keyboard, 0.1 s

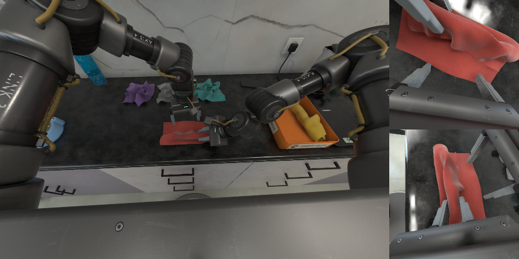R 30 485 296, -60 75 27, -4 -37 93, 26. L -40 485 381, 1 100 -5, -97 -1 -23, 106. Base. Head -3 56. Camera 518, 0 83 56, 100 0 0

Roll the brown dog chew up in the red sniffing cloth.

R> x3 L> d1 e2
